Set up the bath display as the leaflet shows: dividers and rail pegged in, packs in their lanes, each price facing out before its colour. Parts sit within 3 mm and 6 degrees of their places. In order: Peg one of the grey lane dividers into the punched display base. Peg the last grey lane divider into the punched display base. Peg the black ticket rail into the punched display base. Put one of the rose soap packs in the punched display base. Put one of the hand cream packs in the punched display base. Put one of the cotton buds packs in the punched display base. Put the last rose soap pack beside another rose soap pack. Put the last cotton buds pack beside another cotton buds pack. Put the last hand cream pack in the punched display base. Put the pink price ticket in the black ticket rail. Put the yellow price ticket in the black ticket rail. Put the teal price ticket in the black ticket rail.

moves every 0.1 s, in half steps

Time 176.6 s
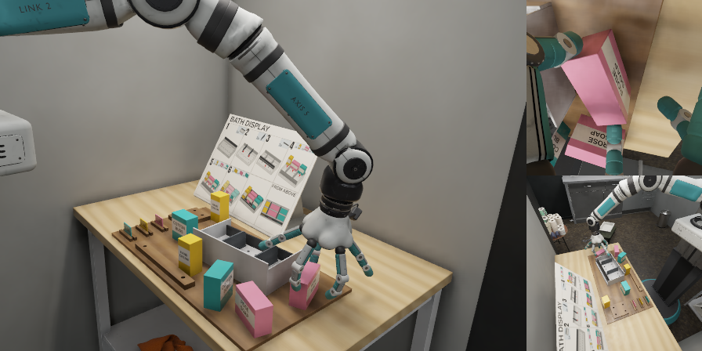C518 R527613434484598507488505401094t500445647i613463629m532545646r468544647l387463629e459486417

R498500499
R498498499
hold
Rt500501500m500499500r501499500
Rt500505500m498496500r503496500
Rm497496500
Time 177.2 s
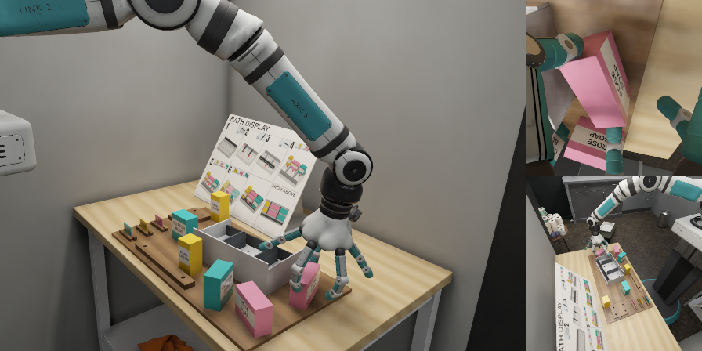C518 R527613434484598507488505401089t500447647i613463629m531543646r469543647l387463629e460486417

Rt500505500m497496500r503496500
Rt500500499m497496500r500499500
Rt500503499i499500501m499499500r501498500l501500501
Rt500507499i495502505m498497499r503495499l505501504
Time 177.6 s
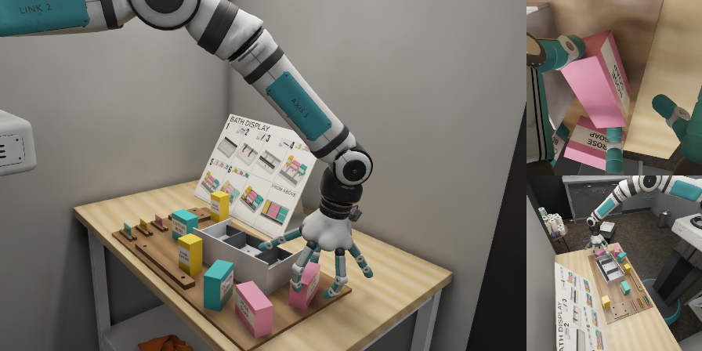C518 R527613434484598507488505401085t500448646i612463629m529539646r470542647l387463629e460486417

Rt500508499i494502505m498497499r504494499l506502505
Rt500508499i494502505m497497499r504493499l506502505
R498484499i494502505m498497500r505492499l506502505
R498466499i494502505l506502505
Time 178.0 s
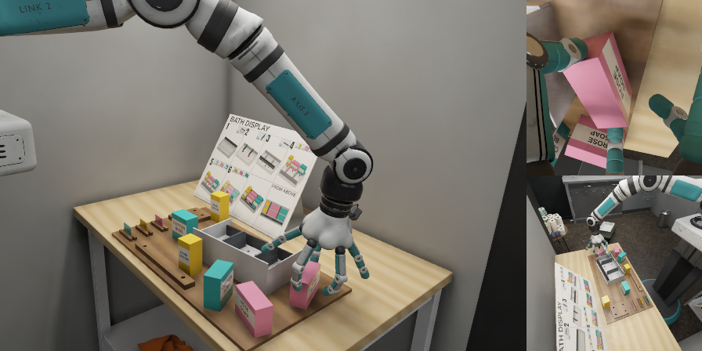C518 R527611434484598507488505401081t500450646i605466636m526536646r471543647l395466636e459485417

R497438501i494502505l506502505
R493418501500498500500i494502504r503491499l506502504
R488404507500490500500i497501502l506502504
R477402516500478500500
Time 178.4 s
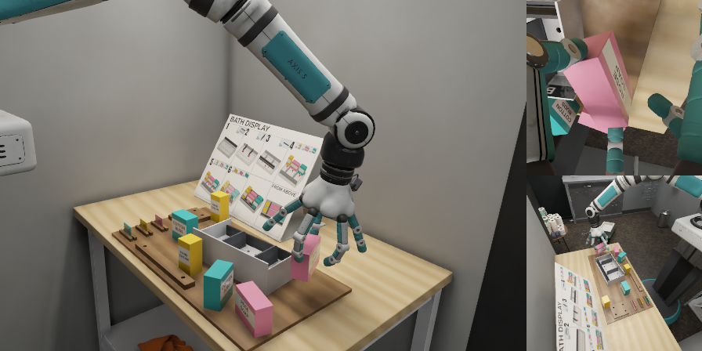C518 R526594435484598507493506400080t500450646i599468640m526535646r471542647l402468641e456473417

R466408526500464500500i497501502l505502503
R453420533500454500500
R447438537499448502500
R446450539499444502500l503501501
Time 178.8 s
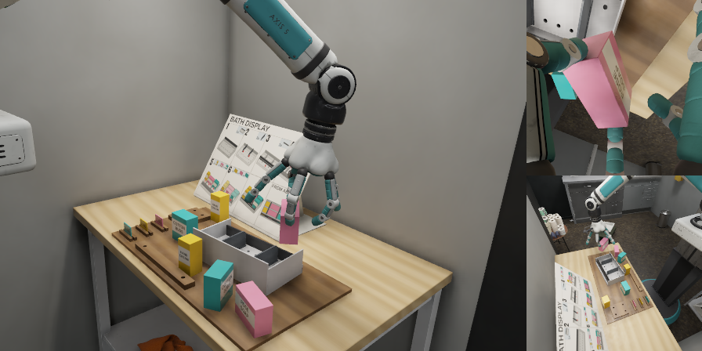C518 R516579442483599500528505404080t500450646i596469642m526535646r471542647l406470643e447459421

R445462540499444502500
R444470538500446500500l503501501
R444478538500446500500l503501501
R446482539499444502500
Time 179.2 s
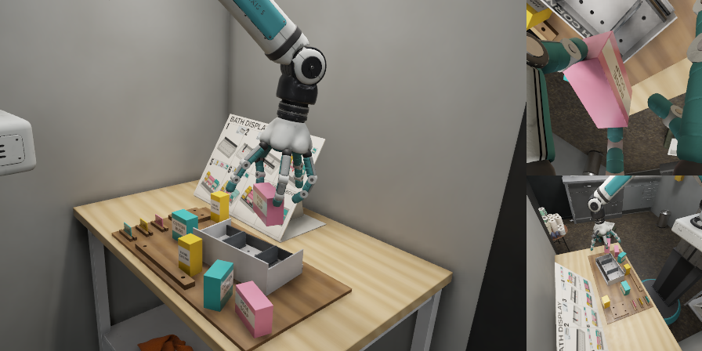C518 R505573451484599493565505424080t500450646i596469642m526535646r471542647l410471644e439450426

R446486539499444502500
R446492539500446500500
R451508534502452501500
R459528527501460503500
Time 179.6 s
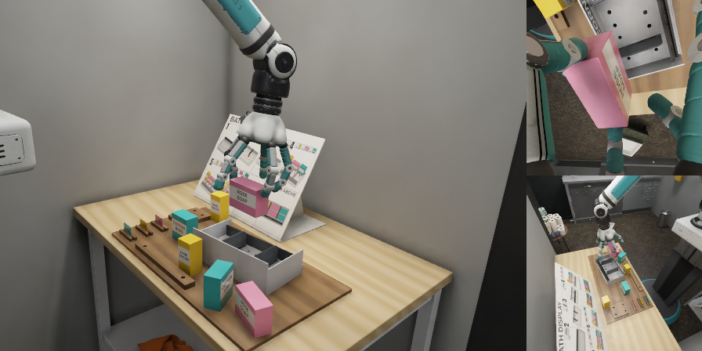C518 R494574459488599488588505454080t500450646i596469642m526535646r471542647l411471645e433445431

R475556515499476502500
R491578505
R498574499
R499556497
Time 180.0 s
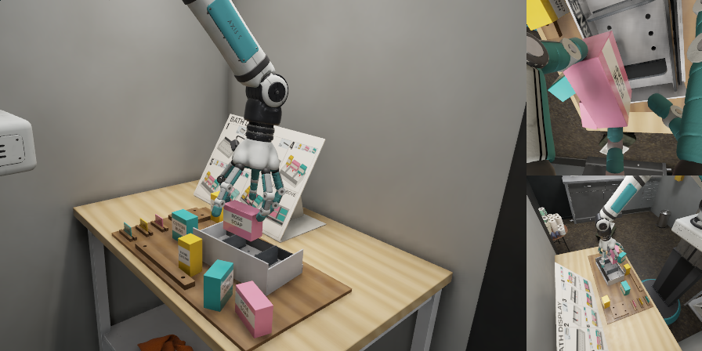C518 R492589460488598486591506460080t500450646i596469642m526535646r471542647l411471645e437452436

R499530497
hold
hold
hold
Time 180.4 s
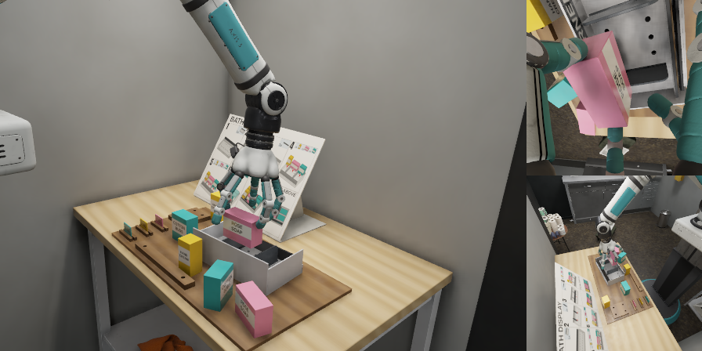C518 R492592460488598487591506460080t500450646i596469642m526535646r471542647l411471645e438455437

hold
R496510500
R494524504501500498500
R495534502
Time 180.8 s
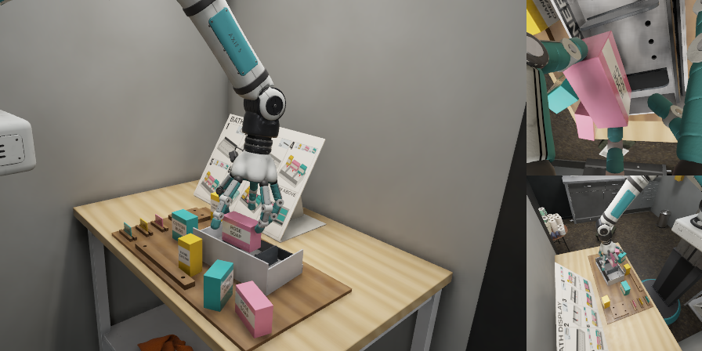C518 R492595461489599487591505460080t500450646i596469642m526535646r471542647l411471645e439456437

R497536501
R498536499r503490498
R499534497
R499528497
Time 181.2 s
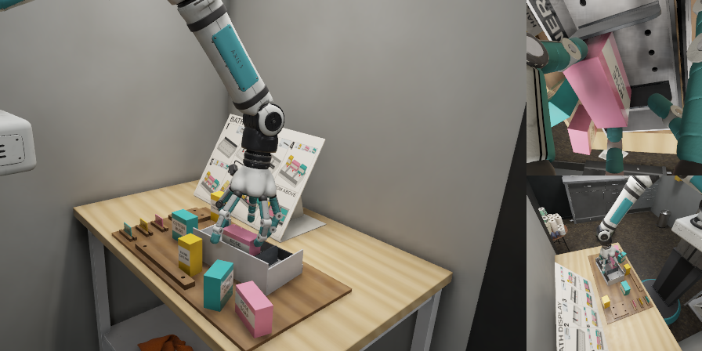C518 R491603461489598487591505460080t500450646i596469642m526535646r470542647l411471645e442461439

R498522499
R498514499
R498510499
hold
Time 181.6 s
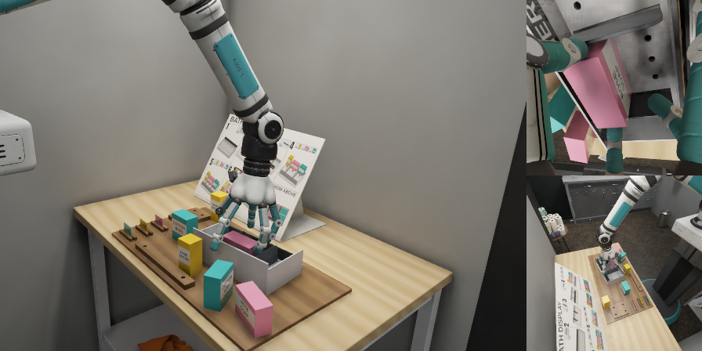C518 R492607461489599487591505460080t500450646i596469642m526535646r470542647l411471645e443464440

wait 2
R499498497t500505499r503493499
Rt500502500r501498500
R501498498t500499500r500501500
Rm501501500r499501500
R499496497t500499500
R499492497t500499500m501502500r499501500
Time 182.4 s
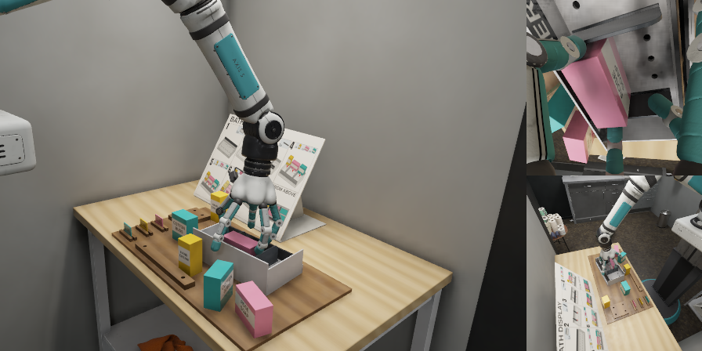C518 R492607461489599487591505460083t500448647i596469642m526536646r469543647l411471645e444464440

R499486497t500497500i501500499m502504500r498502500l498499499
R499480497t500497500m502503500
R498474499r499501500
R498470499t500501500i508497494m503504501r500499500l490497494
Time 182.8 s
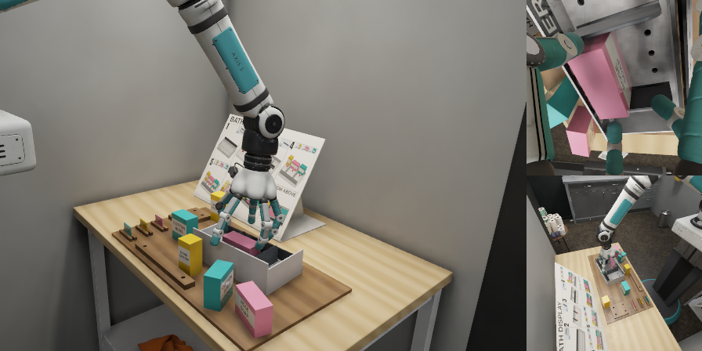C518 R492603461489599487591505460089t500445647i597469642m528539646r468545647l409470644e442462439

R500478500t500501500i512496491m503504501l484495490
Ri512496491m503504501
Ri509497493l491497493
Ri506498495l493498495
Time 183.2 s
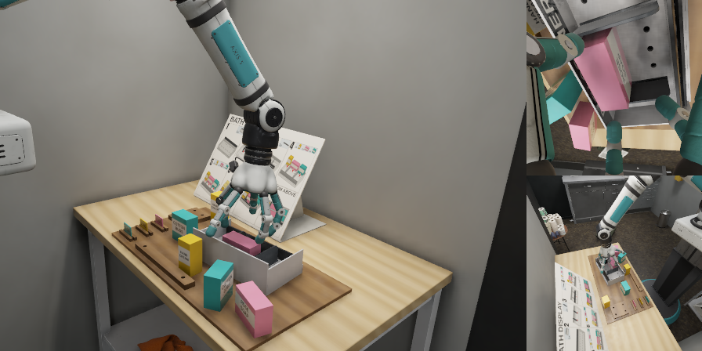C518 R492600461489599487591505460091t500446647i609465632m531543647r468544647l394466635e441460438

R493496497500502500500t500502500m499498500r501499500l493498494
R472486493500514496500t500505500m497495500r503496500
R446478488502528490500t500509500m495493500r505493500
R424480484506538487500t500510500m493491500r506491500
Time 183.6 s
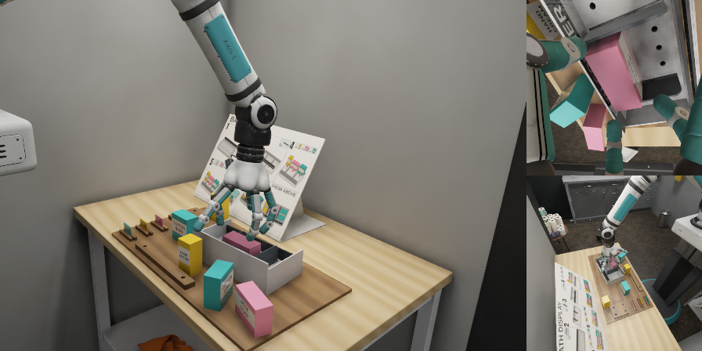C518 R486598460491599489587502450083t500451647i613463630m529539647r470541647l388464629e438455437

R409488481508546488500t500511500m493490500r507490500
R405496481510550489500t500511500m493490500r507490500
R409500481510548489500m497495500r507491500
R425506485508540493500t500505500m496496500r503495500
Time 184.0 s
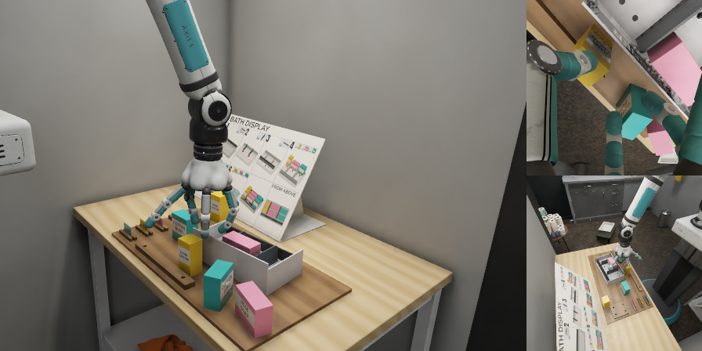C518 R467597456498600497564499423056t500464647i613463629m521529647r478530647l387464629e429444435

R443508489506530496500t500501499m498498499r501499499
R470506493504516497500t500509497i499500501m494493497r504494497l501500501
Rt500501500i500500499m499498500r501498500l500499500
R499498497t500504499i499500500m498497499r503496499l500500501
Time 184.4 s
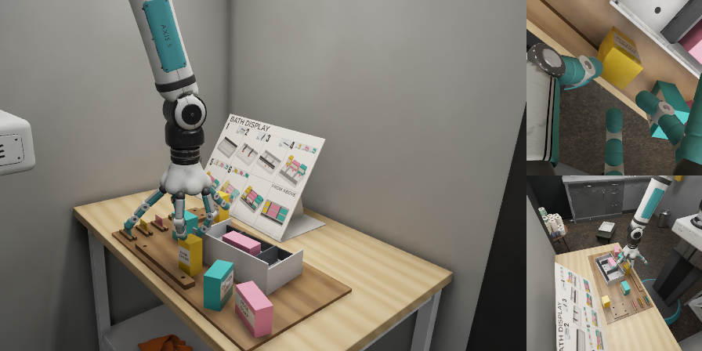C518 R460599455500600500553500415044t500470645i612464630m517524645r482525645l388463629e427442435

Rt500511495i498501502m494491496r507491496l503501503
R499502497t500499501i502499498m501501501r499501501l500500501
R498512499i503499497
R498522499499502502500i504499496r496506503
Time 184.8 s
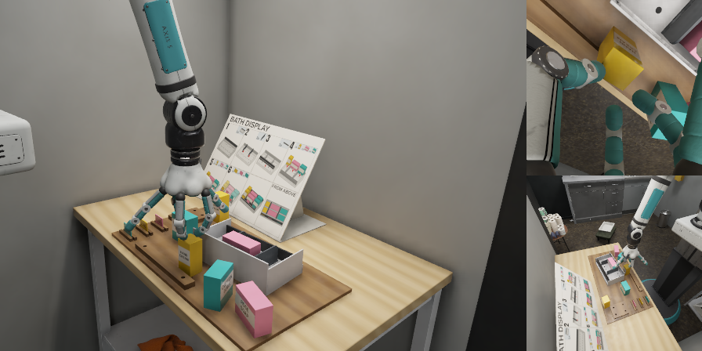C518 R460600455500600500553500415041t500471645i610464632m517523646r483523646l388464630e427442435

R500526500m502503501
R500526500
R499522497i502499498
R497516496
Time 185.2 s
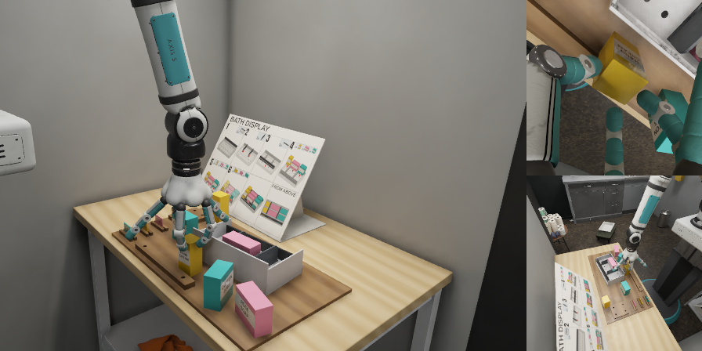C518 R460605455499600499552500415047t500468647i609465632m519526647r481526647l388463630e431447437

hold
Ri504499496
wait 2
Rt500504500i503499497m498497500r502497500
R501500498t500505500m497496500r503496500
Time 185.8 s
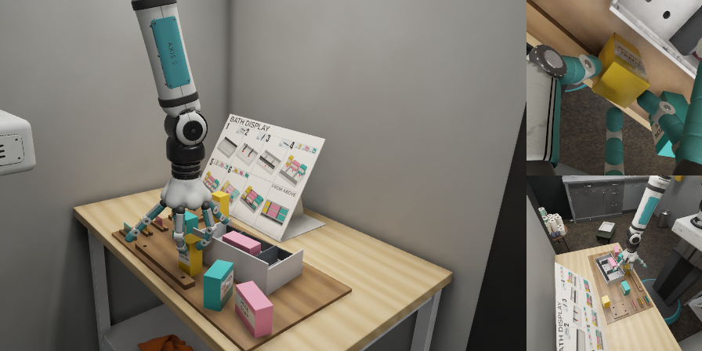C518 R459606455499600500552500415046t500469647i610465632m518525647r482525647l388463630e431447438

Rt500505500m497496500r503495500
Rt500501499m499499499r501499499
Rt500504498i502499498m498497498r502497498l502501502
Rt500506497i498500502m497495497r503496497l506502505
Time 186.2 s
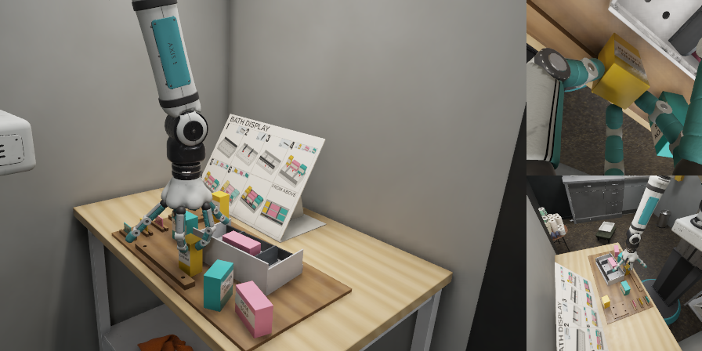C518 R460607455499600500552500415039t500472646i610464632m517523647r484522646l388464630e431448438

R498490499i495502504
R498472499i493502505r502498499l506502505
R499448497i494502505m497494498l506502505
R502424496i494502504l506502505
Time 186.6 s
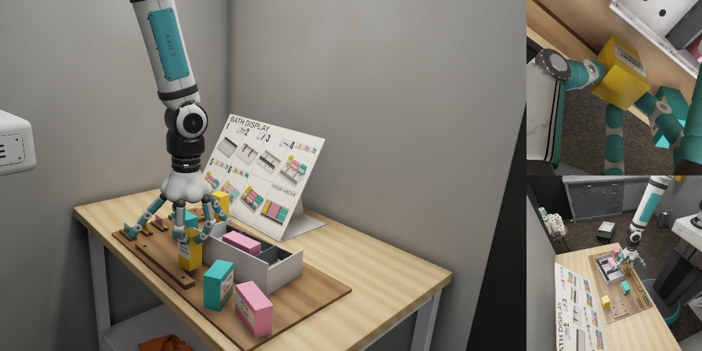C518 R460601455499600500552500415035t500474646i603466637m516523646r487518644l395466636e428443436

R514414493i494502504l506502504
R536414489l506502504
R560424482i495502503l506502504
R577440477i495502503l507502504
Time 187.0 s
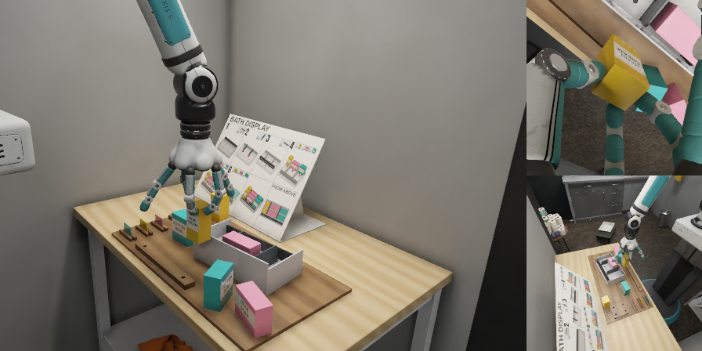C518 R467583453499600500552500415035t500474646i597468641m516523646r487518644l402468641e420434428

R588456473500502500500
R592468470
R594478469i497501501l503501501
R596486470
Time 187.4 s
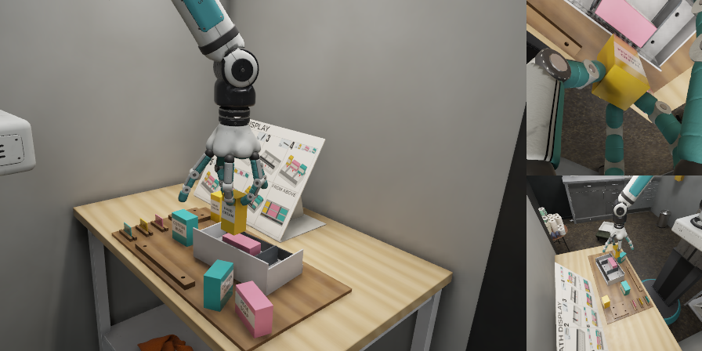C518 R487576447499600500551501414035t500474646i593470644m516523646r487518644l408470644e425436423

R586502472l503501501
R568522477i498501501
R544538486
R519544493
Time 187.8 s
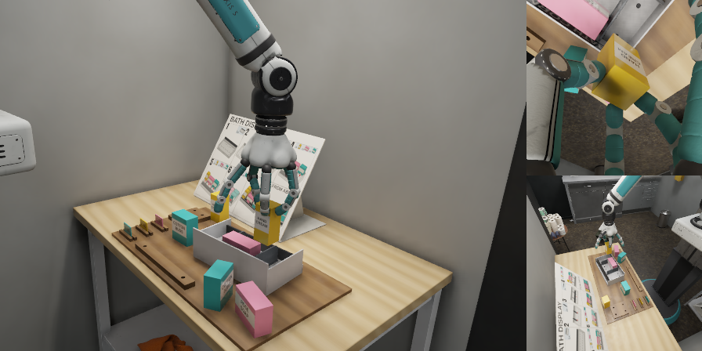C518 R502580443499600500551501414035t500474646i590471645m516523646r487518644l411471645e435444422

R501534498
R496516500
hold
hold
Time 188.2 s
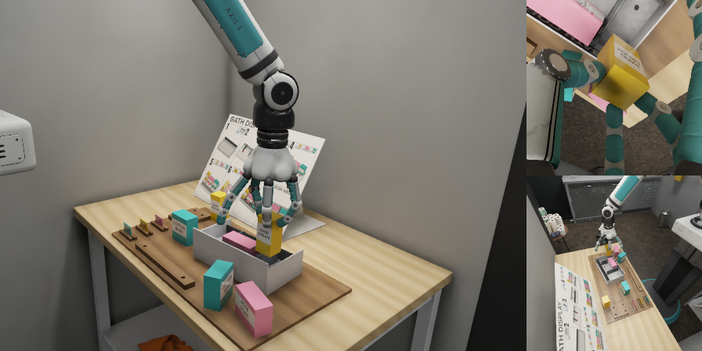C518 R502585443499600500551500414035t500474646i590471645m516523646r487518644l411471645e437447423

hold
R496510503500498496500m498493497
R496524505499498493500
R494534504
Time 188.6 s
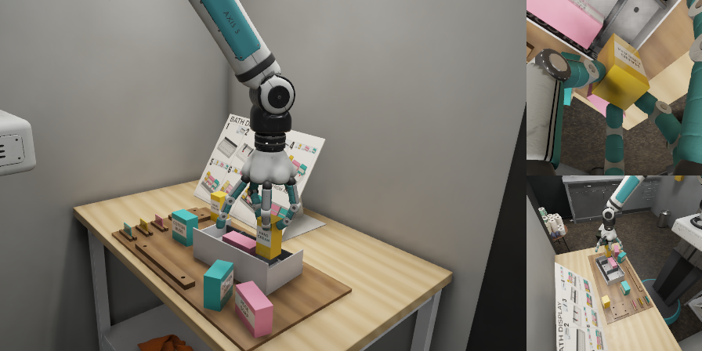C518 R502588443502600499552499415035t500474646i590471645m516523646r487518644l411471645e438448423

R496536500
R499538497
R499538497
R498530499
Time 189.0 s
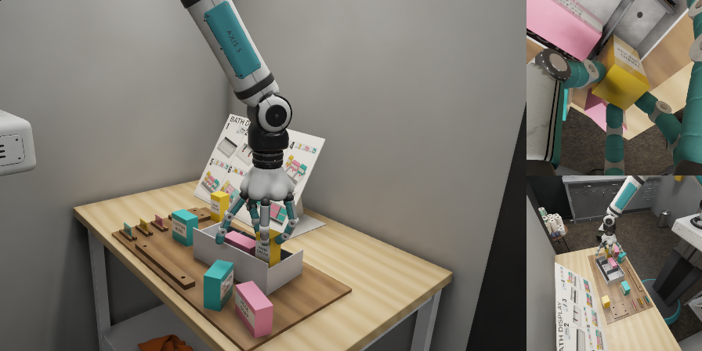C518 R502597443502600499552498415035t500474646i589471645m516523646r487518644l411471645e442453425

R498522499
R498514499
R498510499
R498504499
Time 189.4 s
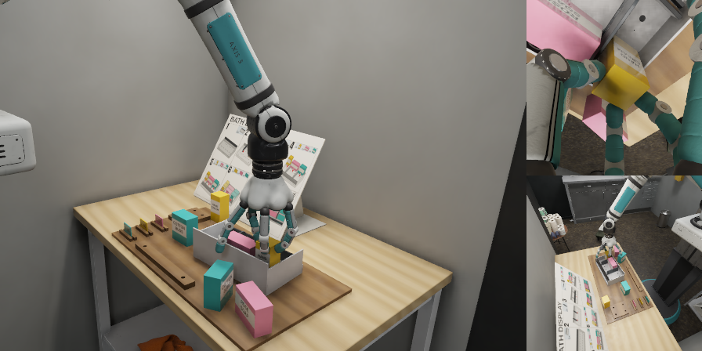C518 R502601444502600499552498415035t500474646i589471645m516523646r487518644l411471645e444455425

hold
hold
R497498496t500503499m498495498
Rt500501500m499498500
Rt500499500m500501500
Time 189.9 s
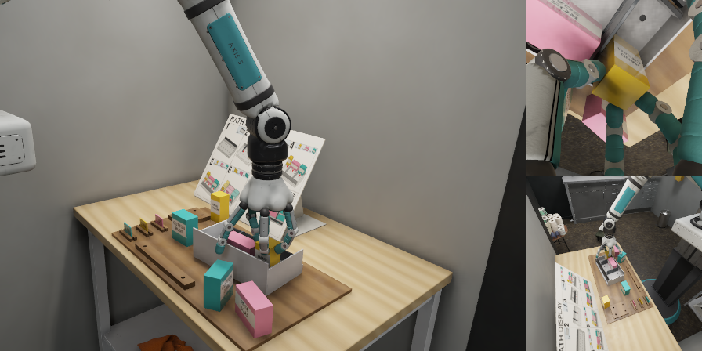C518 R502601443502600499552498415036t500473646i589471645m517523647r487518644l411471645e444455425

Rr499501500
R499498497m501501499
R499494497t500499500
R499486497
R498480499
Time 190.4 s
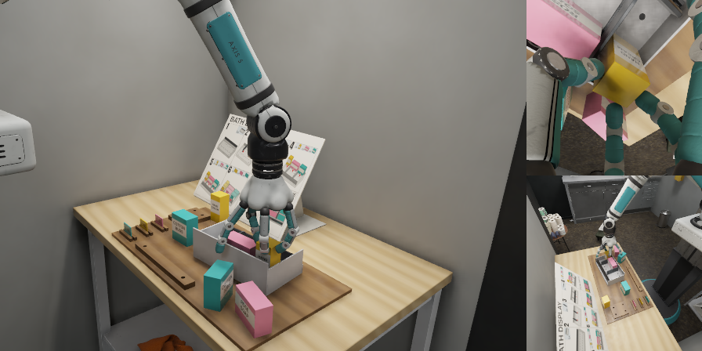C518 R502600443502600499552498415038t500471646i589471645m517524646r486519644l411471645e443455425

R498472499
R498468499i502499499r499501500l498500499
R498478499i512496493r498503501l489496494
Rt500499501i513495492m500500501r497504502l484495491
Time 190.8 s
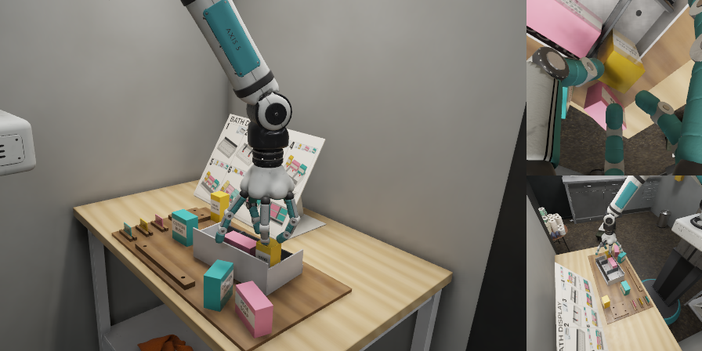C518 R502594443503600499552498415039t500471646i592470644m517524646r486520644l408470643e441451424

Ri515495490r497504502l487496492
Ri512496491l488496491
R495496497500504500500t500498500i509497493m501501500r498503501l491497493
R478492490500526500500t500495500i507498495m503504500r496505501l493498494
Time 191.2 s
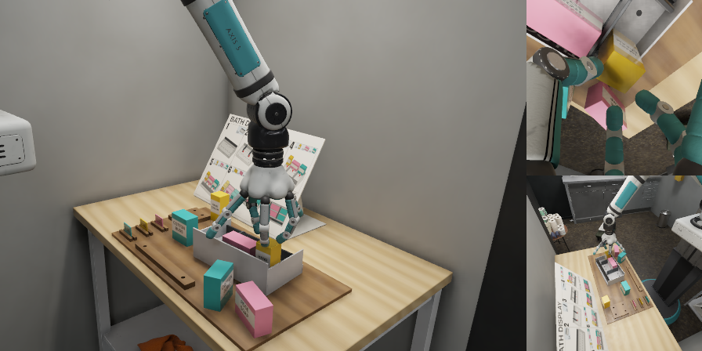C518 R502594443502600499551498414044t500470647i608465633m518525647r483524646l391464633e441451424

R459488478502552501500t500491500m505507500r495507501
R448490473502566501500t500489500m506508500r493509500l498500498
R446496474502568501500t500490500i500500499m506508500r494509500l496499497
R448502475502568501500i502499498
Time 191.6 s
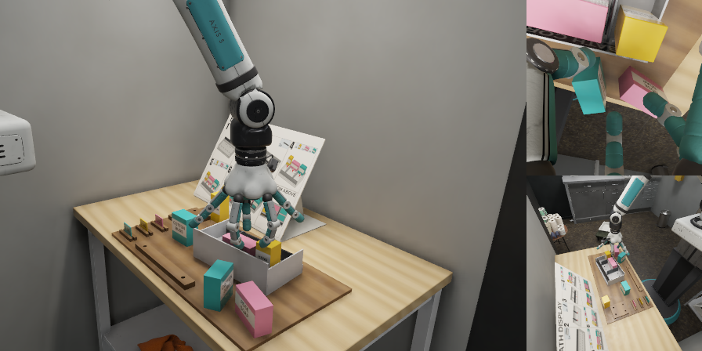C518 R492593438502600500510499400065t500458647i611464631m523533647r476533647l389464631e437446422

R448506475502568501500i503499497l498499498
R448510473501570503500
R450514474501568503500i502499498m501501500
R456526477501558503500
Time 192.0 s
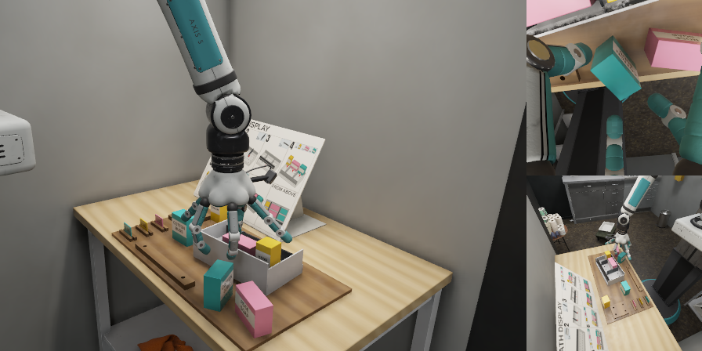C518 R481595433500600500459500409072t500456647i612464630m526536647r474536647l387463629e434443420

R462534482499546502500
R478524490500526500500
hold
R496498498500502500500
